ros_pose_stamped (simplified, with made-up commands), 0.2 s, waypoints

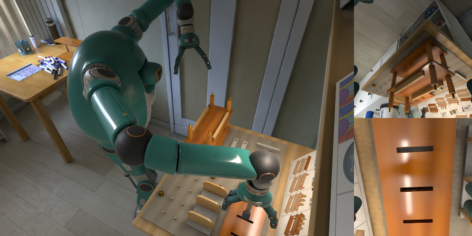R 491 -534 77, 2 0 -100, -90 43 -2, 125, tips 0 -72 146, 12 70 147, -12 71 147. L 328 34 250, 12 -48 -87, 98 20 3, 126, tips 0 75 145, 12 -74 147, -12 -74 147. Base. Camera 323 -867 753, -6 75 -66, 100 4 -5
right_pose: {position: {x: 0.4910, y: -0.5339, z: 0.0771}, orientation: {x: -0.532, y: 0.847, z: -0.006, w: 0.007}}
right_gripper: {position: 0.1255}
right_thumb: {thumb_x: 0.0000, thumb_y: -0.0719, thumb_z: 0.1456}
right_index: {index_x: 0.0115, index_y: 0.0705, index_z: 0.1468}
right_middle: {middle_x: -0.0115, middle_y: 0.0709, middle_z: 0.1469}
left_pose: {position: {x: 0.3279, y: 0.0337, z: 0.2498}, orientation: {x: 0.615, y: 0.745, z: -0.153, w: 0.208}}
left_gripper: {position: 0.1261}
left_thumb: {thumb_x: 0.0000, thumb_y: 0.0751, thumb_z: 0.1454}
left_index: {index_x: 0.0115, index_y: -0.0740, index_z: 0.1466}
left_middle: {middle_x: -0.0115, middle_y: -0.0740, middle_z: 0.1466}
base: {forward: 0.0000, left: 0.0000, turn_left: 0.000}

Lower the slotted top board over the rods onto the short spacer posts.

right_pose: {position: {x: 0.4899, y: -0.5326, z: 0.0606}, orientation: {x: -0.531, y: 0.847, z: -0.006, w: 0.007}}
right_gripper: {position: 0.1261}
right_thumb: {thumb_x: 0.0000, thumb_y: -0.0721, thumb_z: 0.1455}
right_index: {index_x: 0.0115, index_y: 0.0704, index_z: 0.1468}
right_middle: {middle_x: -0.0115, middle_y: 0.0709, middle_z: 0.1470}
left_pose: {position: {x: 0.3280, y: 0.0338, z: 0.2498}, orientation: {x: 0.615, y: 0.745, z: -0.153, w: 0.207}}
base: {forward: -0.0001, left: 0.0001, turn_left: 0.000}
